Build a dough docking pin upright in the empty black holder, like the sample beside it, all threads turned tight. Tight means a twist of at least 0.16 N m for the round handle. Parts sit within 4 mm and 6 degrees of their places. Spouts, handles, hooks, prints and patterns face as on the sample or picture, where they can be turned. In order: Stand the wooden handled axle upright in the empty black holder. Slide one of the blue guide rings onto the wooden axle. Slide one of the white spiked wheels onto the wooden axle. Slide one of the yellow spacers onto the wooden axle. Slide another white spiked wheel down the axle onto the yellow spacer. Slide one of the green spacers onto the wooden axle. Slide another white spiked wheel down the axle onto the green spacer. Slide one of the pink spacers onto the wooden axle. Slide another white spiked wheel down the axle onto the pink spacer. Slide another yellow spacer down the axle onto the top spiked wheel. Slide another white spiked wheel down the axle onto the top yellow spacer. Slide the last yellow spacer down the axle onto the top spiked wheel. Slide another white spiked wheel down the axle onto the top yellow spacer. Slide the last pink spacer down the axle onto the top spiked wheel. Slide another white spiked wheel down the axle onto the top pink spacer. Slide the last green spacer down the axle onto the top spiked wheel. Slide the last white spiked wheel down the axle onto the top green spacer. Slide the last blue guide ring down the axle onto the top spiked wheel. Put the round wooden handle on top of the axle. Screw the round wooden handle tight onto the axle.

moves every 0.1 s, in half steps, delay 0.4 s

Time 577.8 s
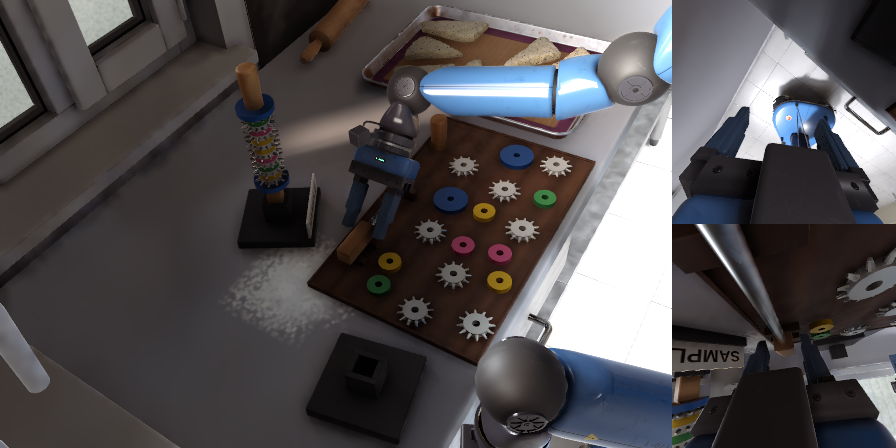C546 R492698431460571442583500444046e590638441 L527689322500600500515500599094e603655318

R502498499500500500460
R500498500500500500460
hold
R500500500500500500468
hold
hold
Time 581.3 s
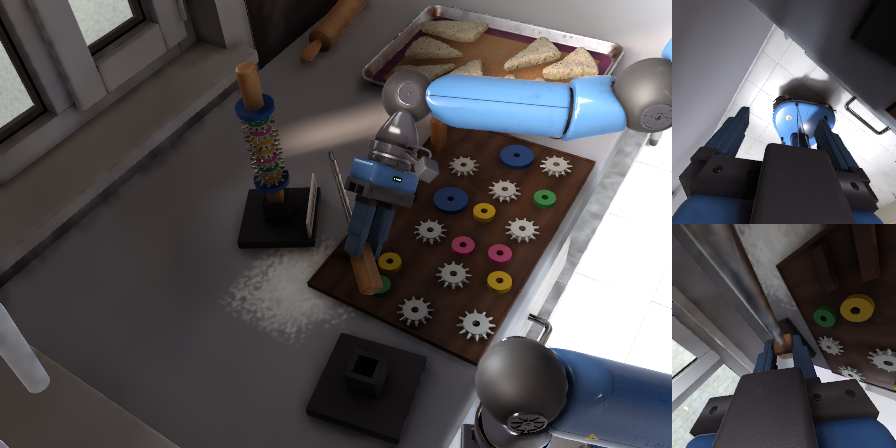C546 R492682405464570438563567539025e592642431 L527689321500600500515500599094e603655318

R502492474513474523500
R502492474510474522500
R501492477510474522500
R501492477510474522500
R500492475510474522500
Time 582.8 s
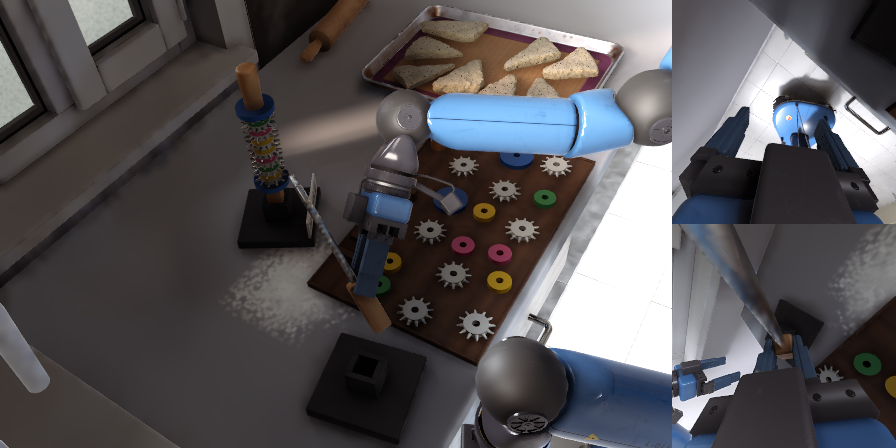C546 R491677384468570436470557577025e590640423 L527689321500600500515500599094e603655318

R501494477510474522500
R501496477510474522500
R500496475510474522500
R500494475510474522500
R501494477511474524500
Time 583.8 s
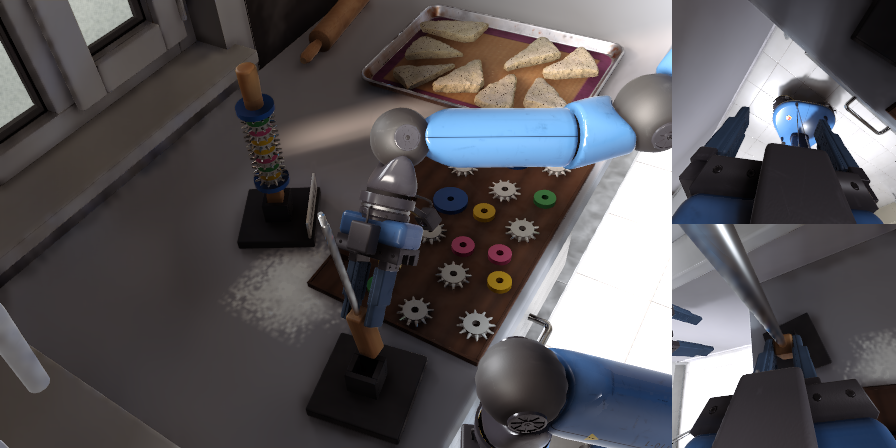C546 R491675371471570435418517554025e588638417 L527689321500600500515500599094e603655318

R502502495502496503500
R501504497
R502504499
R500502500
hold
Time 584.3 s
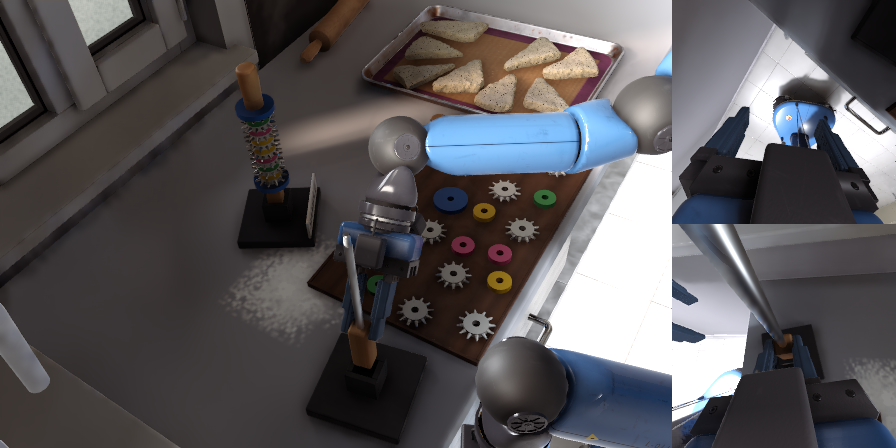C546 R491674366472571435408500540025e587637415 L527689321500600500515500599094e603655318

hold
hold
R500500500
R500504500498498501500
R500506500
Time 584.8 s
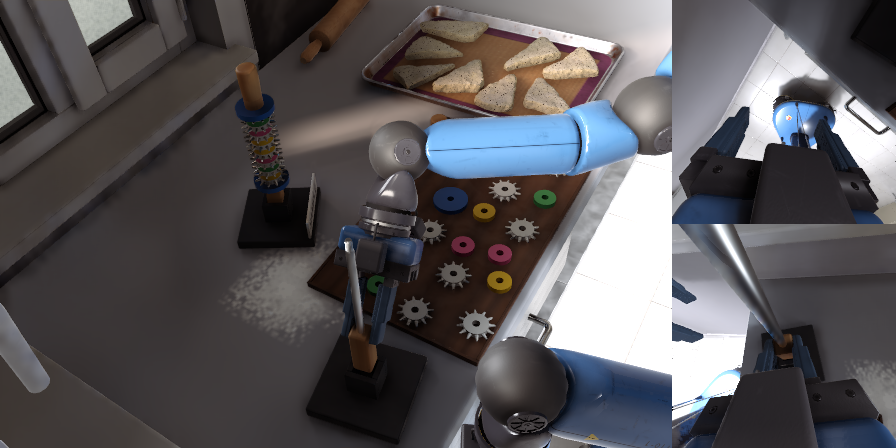C546 R491675366472571435408500539025e587637415 L527689321500600500515500599094e603655318

R500506500500500500500
R502506499
R502508499
R503508501
R501508502
R500506500
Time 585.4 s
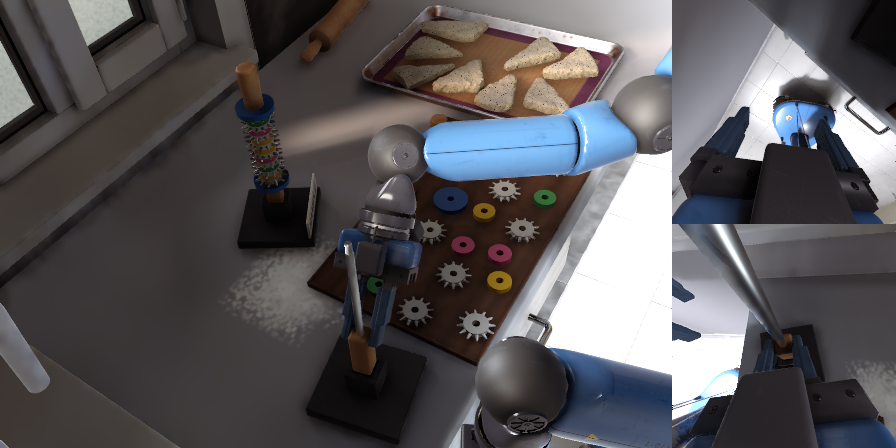C546 R491677366473570435408500539025e586637415 L527689321500600500515500599094e603655318

hold
hold
hold
hold
hold
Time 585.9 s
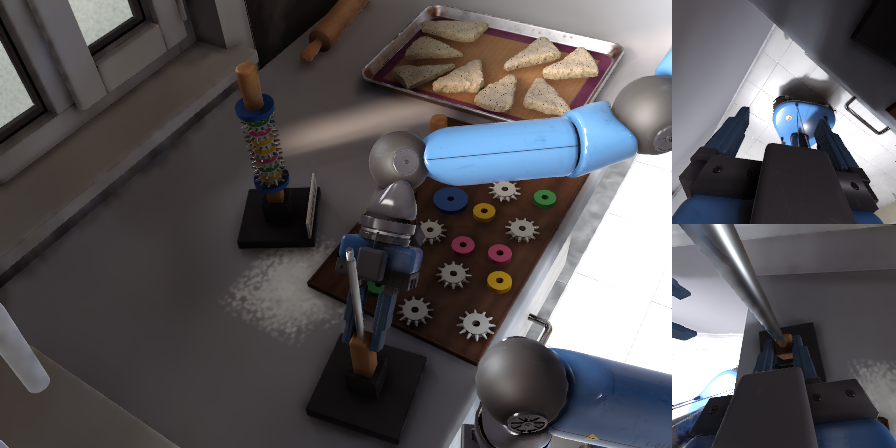C546 R491679366473570435408500539025e586637415 L527689321500600500515500599094e603655318

hold
R501498502
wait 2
R502498499
R502500499
R502514499
R501528502
R501530502
R501526502
R500516500
R500510500500500500540
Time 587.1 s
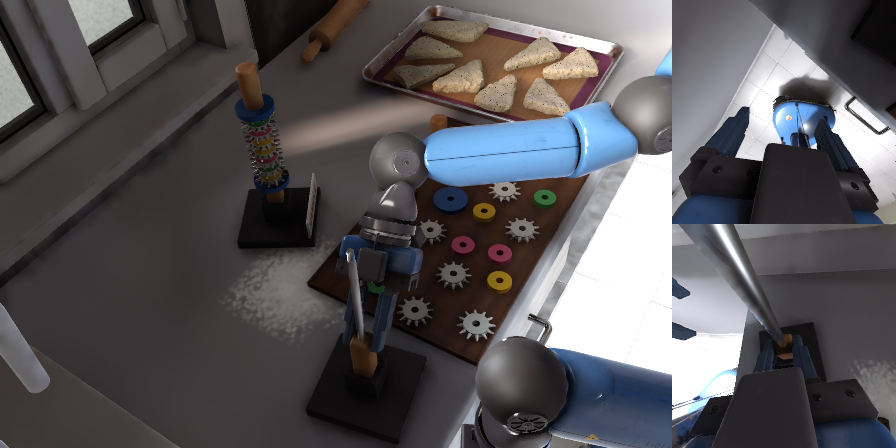C546 R491681366473570435408500539025e586637415 L527689321500600500515500599094e603655318

R502504499500500500540
R502500499500500500540
R500498500500500500540
R500500500500500500529
hold
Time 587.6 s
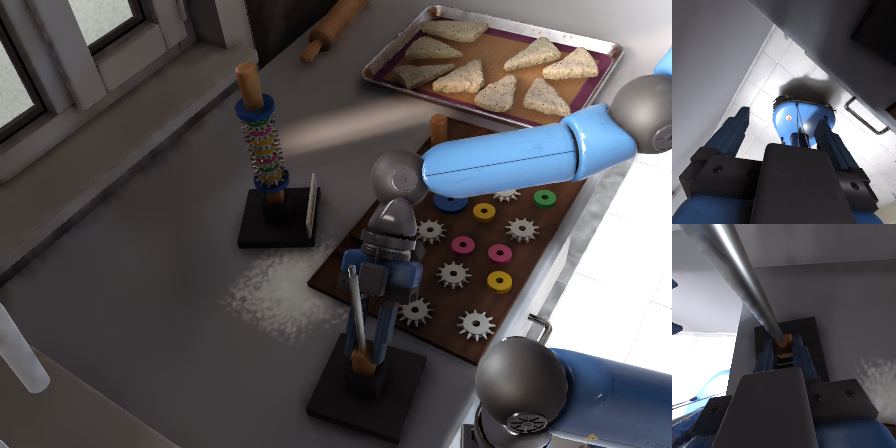C546 R491687366473570434408500539025e586637415 L527689321500600500515500599094e603655318

hold
hold
hold
hold
hold
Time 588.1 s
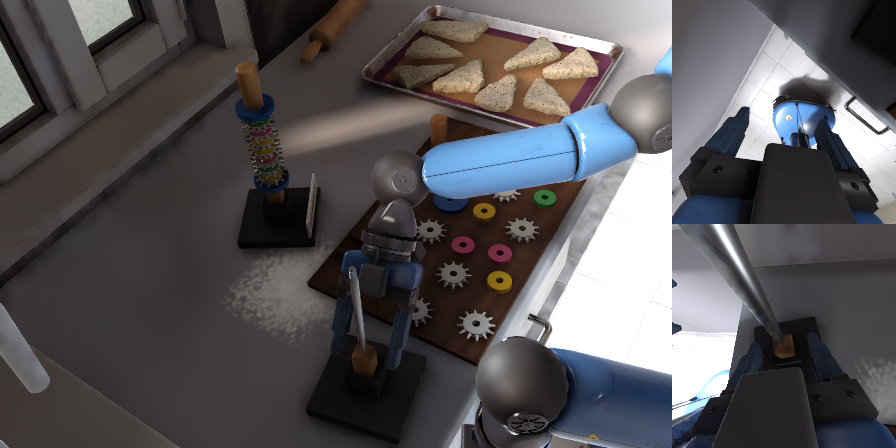C546 R491687366473570434408500539069e586637415 L527689321500600500515500599094e603655318

R510490522
R520482544
R530480566500504500500
R535482584500510500500
R539492591502518499500
R541502591502524499500
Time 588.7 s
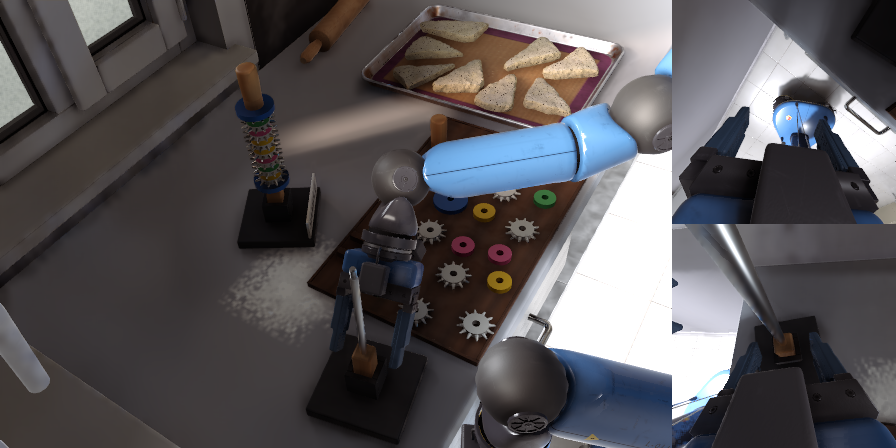C546 R492686368473570435408500539070e587638416 L527689321500600500515500599094e603655318

R541506591502528499500
R540508592501528497500
R540508592501528497500
R540510592502528499500
R540510592502528499500
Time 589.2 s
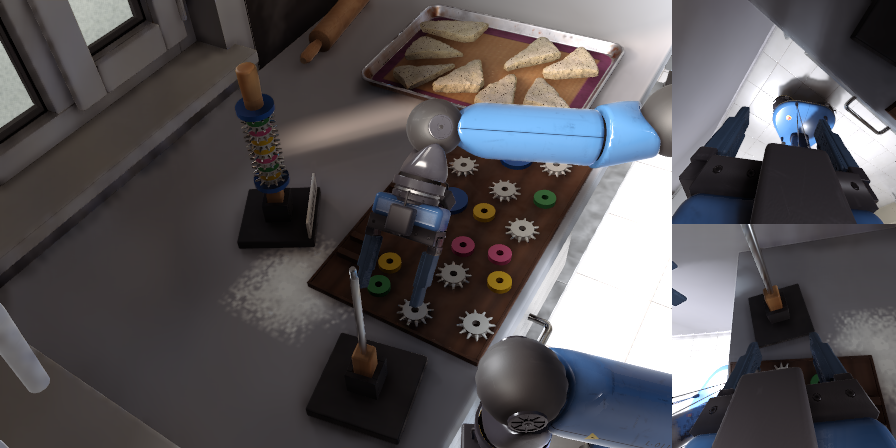C546 R501683390465571439414500550070e602648424 L527689322500600500515500599094e603655318

R541508594502528499500
R541508594502528499500
R540508592502528499500
R540510592501528497500
R541516590501526497500
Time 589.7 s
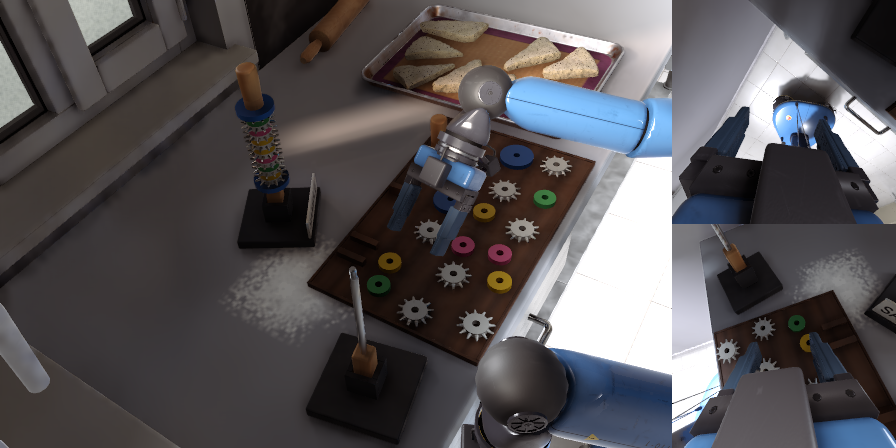C546 R513686416451572452430500572070e619655428 L527689321500600500515500599094e603655318

R535528575502522499500
R524536555502518499500
R515534531502510499500
R506526510502504499500
R501514502
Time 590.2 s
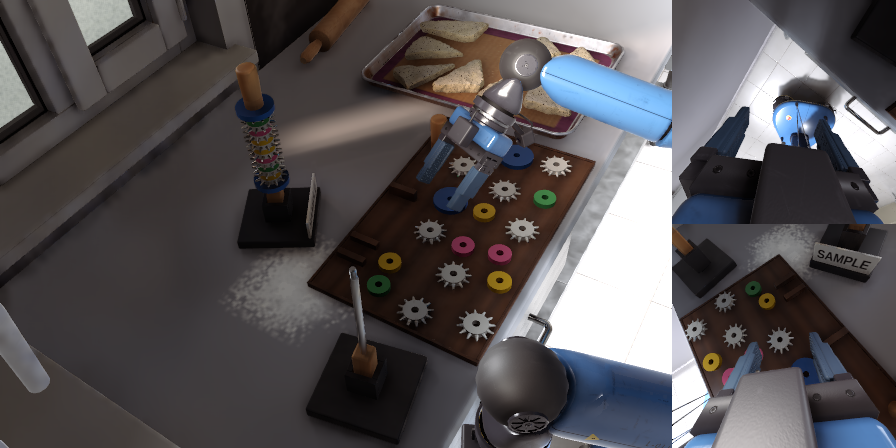C546 R524689442441574467452501588070e631658429 L527689321500600500515500599094e603655318

R500504500
hold
hold
R500510500
R500522500
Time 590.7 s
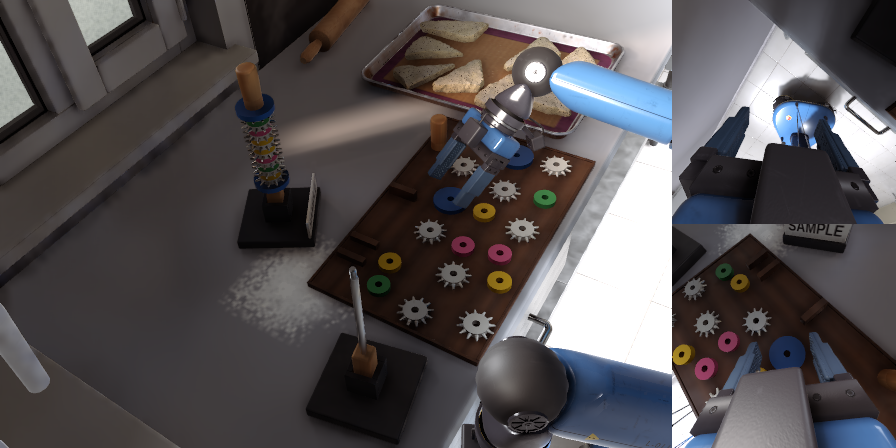C546 R528696450439574473460500592070e634658429 L527689321500600500515500599094e603655318

R500524500
R500516500
R500508500
hold
hold
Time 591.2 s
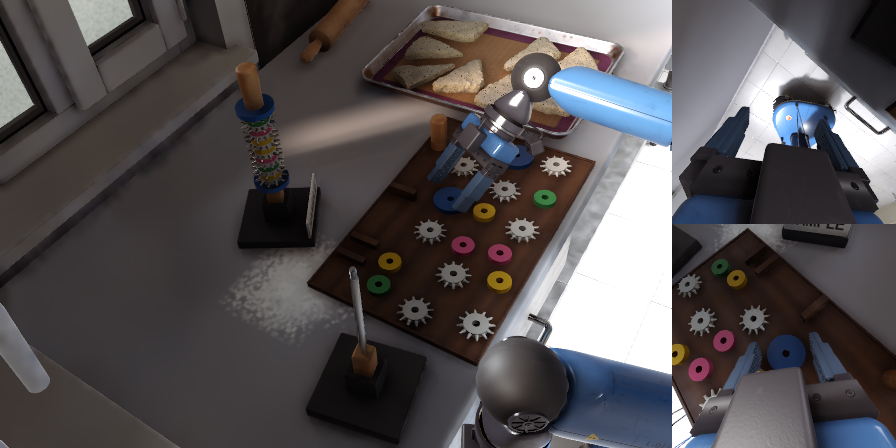C546 R528699450439574473460500592070e634658429 L527689321500600500515500599094e603655318

R500500500500500500460
R500500500500500500460
R500498500500500500460
hold
R500500500500500500460
R500500500500500500490
R502500499500500500490
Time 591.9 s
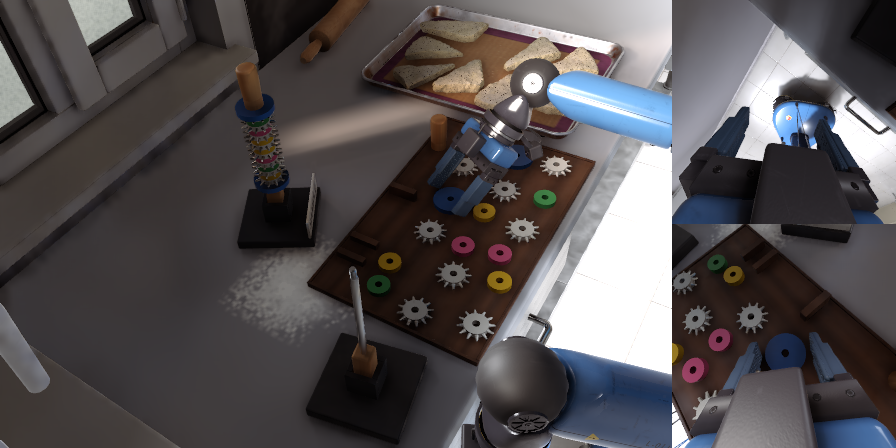C546 R527701450439574473460500592070e634658429 L527689321500600500515500599094e603655318

R502500499500500500490
R500500500
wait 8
R498474497
R495446491
R484432468
R474426441
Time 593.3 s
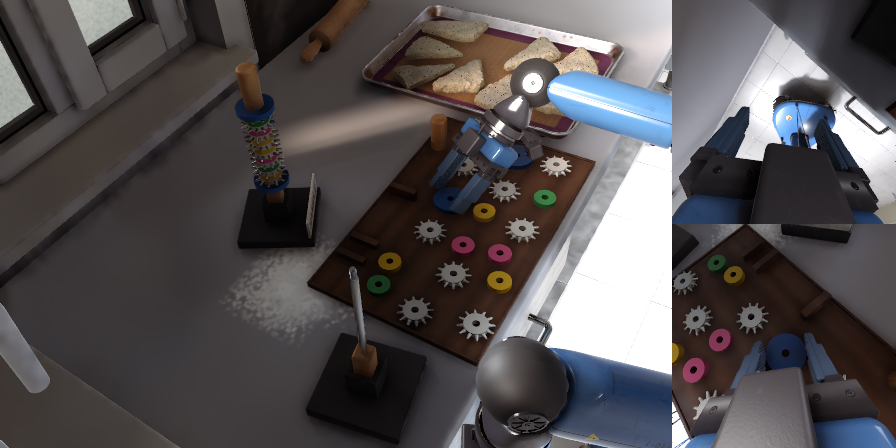C546 R527701450439574473460500592057e634658429 L527689321500600500515500599094e603655318

R466428427
R463432420
R462436418
R464436419
R464436419
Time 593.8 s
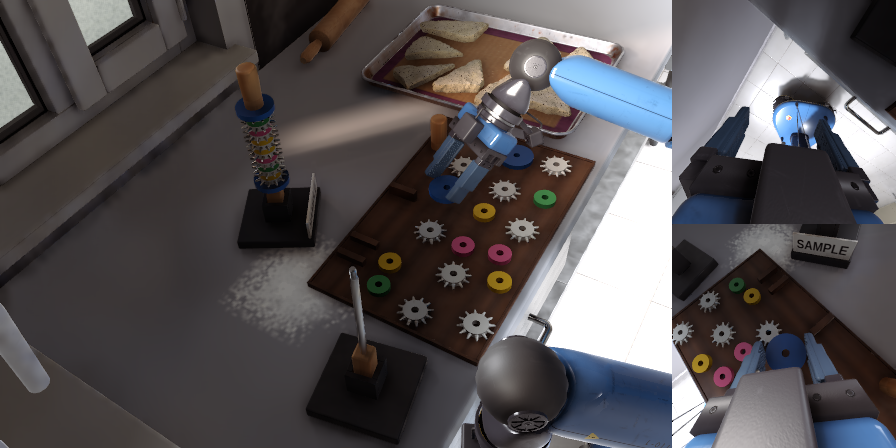C546 R524687443439574473460500592057e633658428 L527689322500600500515500599094e603655318

R463434420
R463436420
R464436419
R464436419
R463434420
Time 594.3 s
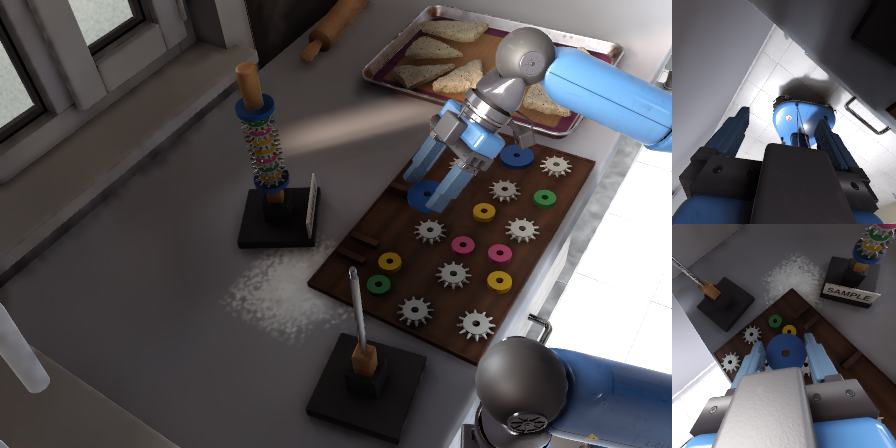C546 R514669421439574473460500592057e623656426 L527689322500600500515500599094e603655318

R463434420
R464436419
R464440419
R464444419
R467464424
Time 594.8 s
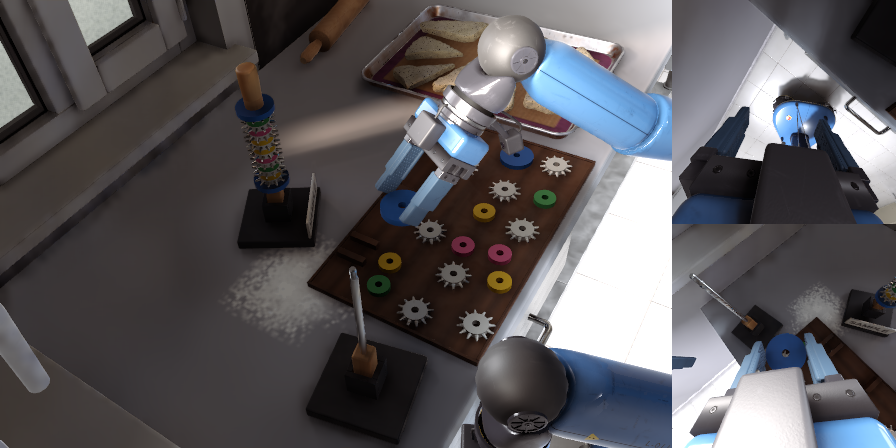C546 R504651398439574473460500592057e607651420 L527689321500600500515500599094e603655318

R469486432
R476498449
R486502467
R491502480
R494502485
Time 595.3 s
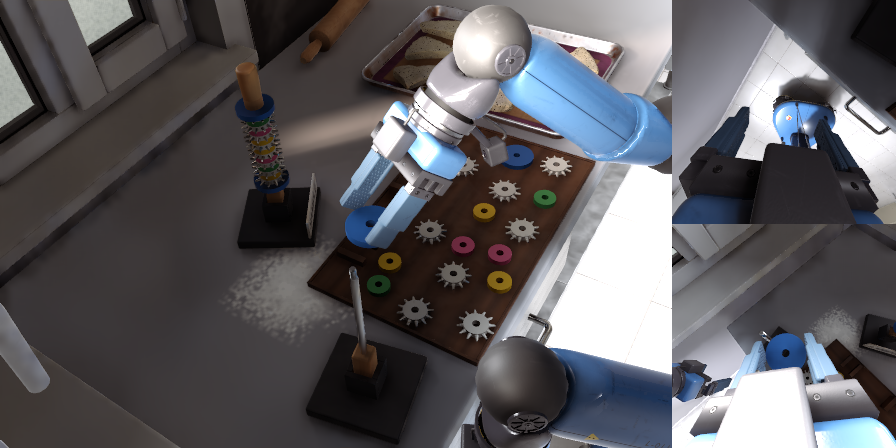C546 R494637376439575473460500592057e592640408 L527689321500600500515500599094e603655318

R497500490
R499502494
R498502497
R499502498
hold
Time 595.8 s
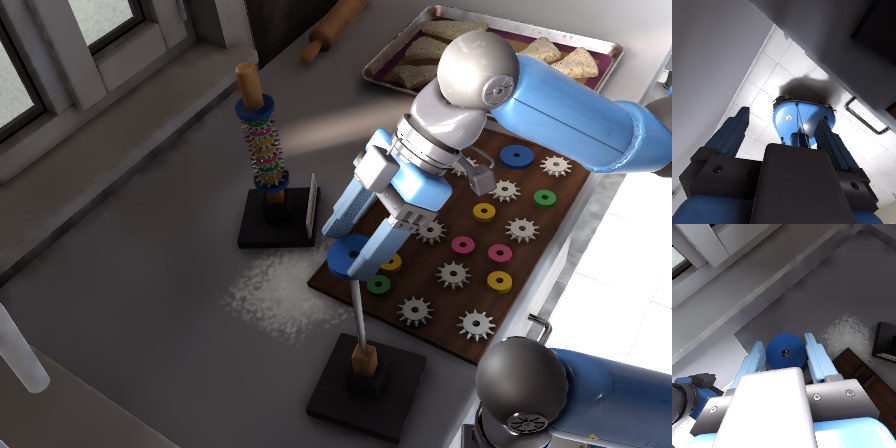C546 R489637366439574473460500592057e589637404 L527689321500600500515500599094e603655318

hold
hold
R500502500
R499506498
R501508497
R502508499
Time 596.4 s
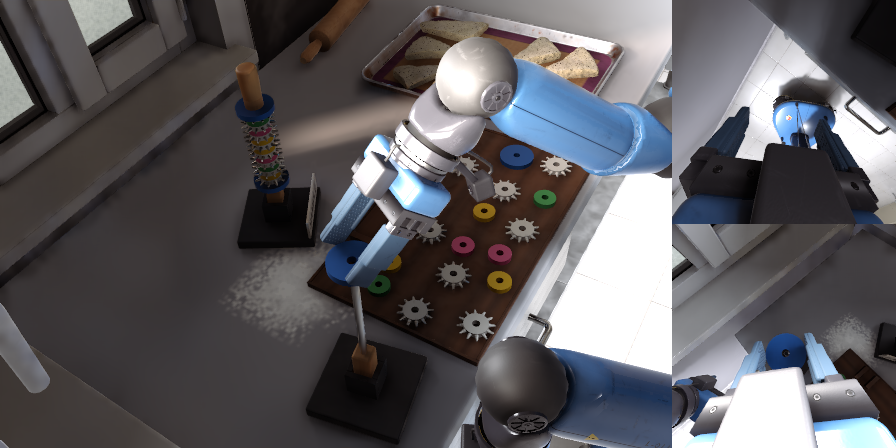C546 R489638365439574473460500592057e589637403 L527689321500600500515500599094e603655318

R501508502
R501508502
R500508500
R500510500
R502510499
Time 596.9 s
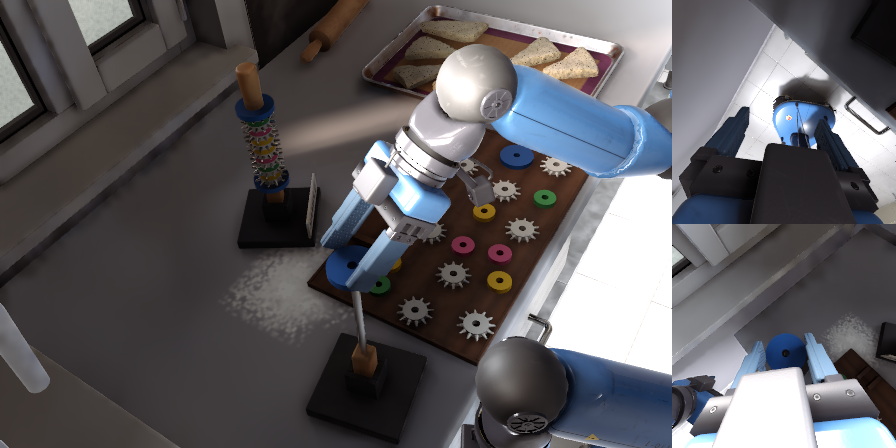C546 R489639365439574473460500592057e589637403 L527689321500600500515500599094e603655318

R502508499
R500508500
R500508500
R501506502
hold
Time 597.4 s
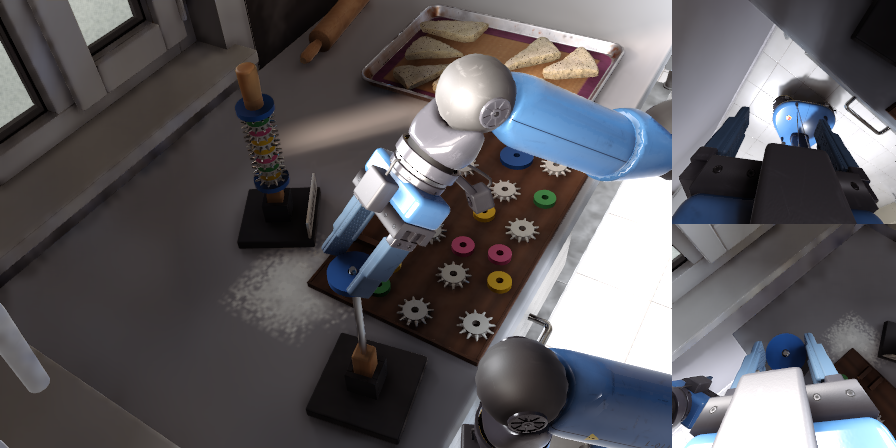C546 R489642365439574473460500592057e590638404 L527689321500600500515500599094e603655318

hold
hold
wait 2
R502498499
hold
hold
